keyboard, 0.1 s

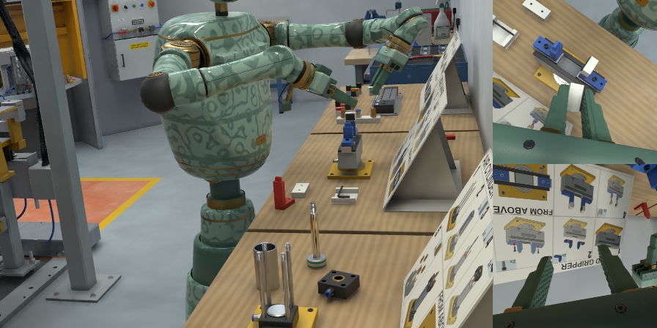R 218 348 1680, 78 56 29, -35 0 94, 55. L 333 375 1930, -55 83 -8, -14 0 99, 16. Base. Camera 610, -2 28 96, 100 9 0

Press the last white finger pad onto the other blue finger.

L> a16 f7 s10 e4 x16
